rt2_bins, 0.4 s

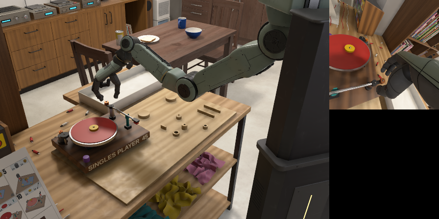R 614 471 175, 0 -3 -100, 16 99 -3, 45, tips 19 24 148, 31 88 150, 8 88 150, -13 48 79. Base. Camera -682 571 869, 82 -23 -52, -27 -96 0

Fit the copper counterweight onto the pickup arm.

0 92 107 130 109 131 51 157 128 129 128 128 128 128 129 128 128 128 128 128 128 128 128
